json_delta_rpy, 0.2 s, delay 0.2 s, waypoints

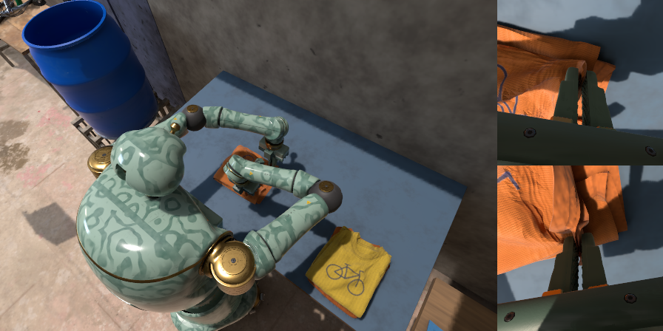R 365 -35 51, 13 0 -99, 2 -100 0, 6. L 523 -40 52, -9 0 -100, 2 -100 0, 6. Base. Camera 35 -390 1020, 37 37 -85, 61 -79 -8

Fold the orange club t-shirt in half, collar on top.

{"right": {"position": {"x": -0.4, "y": -3.0, "z": -0.2}, "rotation": {"roll": 0.1, "pitch": 0.0, "yaw": 0.1}, "grip": 0.07}, "left": {"position": {"x": 0.0, "y": 0.0, "z": -0.5}, "rotation": {"roll": 0.1, "pitch": -0.1, "yaw": -0.7}, "grip": 0.07}, "base": {"forward": 0.0, "left": -0.2, "turn_left": 0.0}}
